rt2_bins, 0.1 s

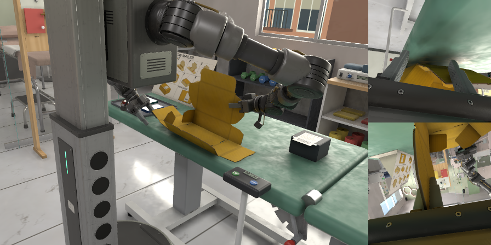R 510 -126 162, 0 96 -29, -100 0 1, 2. L 336 214 35, 29 -67 -68, 95 26 15, 73. Base. Camera -526 -882 564, 66 66 -36, 72 -69 5

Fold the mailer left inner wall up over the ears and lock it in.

0 128 128 128 127 127 128 255 127 121 134 131 116 132 73 128 128 128
